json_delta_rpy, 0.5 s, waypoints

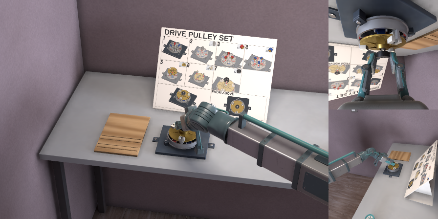R 694 -473 84, 37 -66 -65, 87 50 0, 31. Base. Camera 457 972 1185, 17 -80 -58, -98 -20 0

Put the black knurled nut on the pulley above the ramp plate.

{"arm": {"position": {"x": 1.3, "y": 0.3, "z": -1.1}, "rotation": {"roll": 0.0, "pitch": 0.1, "yaw": -31.1}, "grip": 0.00}, "base": {"forward": -0.2, "left": 0.0, "turn_left": 0.0}}
